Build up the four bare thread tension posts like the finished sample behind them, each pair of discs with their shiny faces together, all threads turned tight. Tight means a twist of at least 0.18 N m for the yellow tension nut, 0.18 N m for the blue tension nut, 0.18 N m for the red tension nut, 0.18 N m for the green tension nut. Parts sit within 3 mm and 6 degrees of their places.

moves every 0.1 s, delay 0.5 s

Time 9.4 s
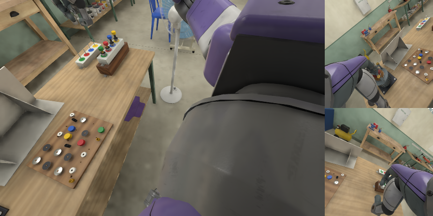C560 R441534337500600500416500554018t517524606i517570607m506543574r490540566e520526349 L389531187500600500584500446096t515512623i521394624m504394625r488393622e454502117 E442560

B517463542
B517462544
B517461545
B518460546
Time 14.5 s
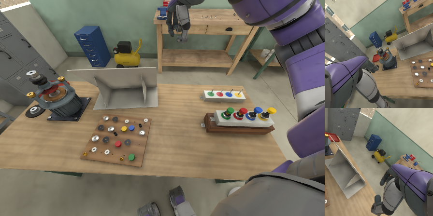C553 R508537348500600500460500592018t517524606i517570607m506543574r490540566e581528313 L382533252500600500540500408096t515512623i521394624m504394625r488393622e397504158 E476553

R487521481487503509500e509504495
R486524476483505511500e509506494
R485525470478507512500e509509494
R484527464473510513500e510509493
R484526460469512513500e511510492
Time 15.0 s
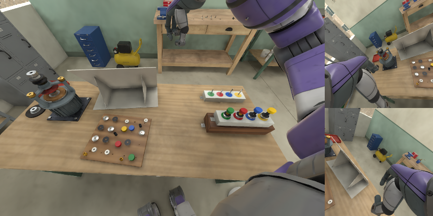C553 R506539345496600494461504592018t517524606i517570607m506543574r490540566e581529313 L382533252500600500540500408096t515512623i521394624m504394625r488393622e397504158 E476553

R484523455465515512500e512510491
R485520451460518511500e513509489
R486515450455521509500e514509488
R487510449449525507500e513508487
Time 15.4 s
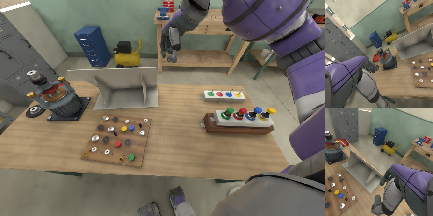C553 R499549334480594471466521592018t517524606i517570607m506543574r490540566e585532311 L382533252500600500540500408096t515512623i521394624m504394625r488393622e397504158 E476553

R487503452445527503500e514507487
R487495458440529500500
R485489466432532498500
R483484480428534495500
